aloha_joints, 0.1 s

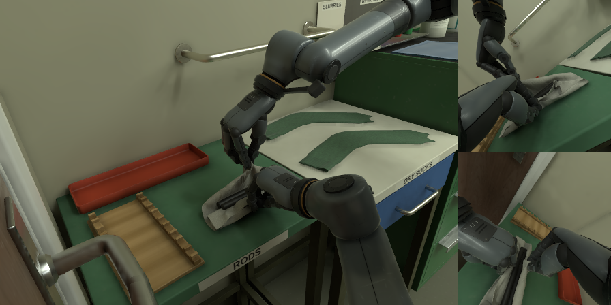R joints 76 43 -84 109 67 -41 16, 515 88 104, 5 -2 -100, 30 95 0, 0, tips 16 38 124, 24 50 125, 6 50 126, -13 48 121. L joints -6 37 -51 117 -48 -49 78, 470 84 20, 51 -5 -86, -85 11 -51, 0, tips 15 -45 121, 24 -50 125, 6 -49 124, -13 -48 121. Torso joints 626. Camera 125 480 425, 66 -58 -48, -69 -72 -7
[-0.103, 0.651, -0.890, 2.043, -0.844, -0.850, 1.368, 0.00, 0.015, -0.045, 0.121, 0.024, -0.050, 0.125, 0.006, -0.049, 0.124, -0.013, -0.048, 0.121, 1.321, 0.746, -1.474, 1.902, 1.169, -0.716, 0.277, 0.00, 0.016, 0.038, 0.124, 0.024, 0.050, 0.125, 0.006, 0.050, 0.126, -0.013, 0.048, 0.121, 0.626]

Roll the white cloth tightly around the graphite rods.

[-0.107, 0.652, -0.887, 2.038, -0.856, -0.838, 1.381, 0.00, 0.022, -0.073, 0.106, 0.022, -0.029, 0.114, 0.006, -0.039, 0.118, -0.013, -0.047, 0.121, 1.319, 0.752, -1.471, 1.925, 1.152, -0.724, 0.299, 0.00, 0.022, 0.078, 0.104, 0.022, 0.027, 0.113, 0.006, 0.037, 0.118, -0.013, 0.048, 0.121, 0.626]
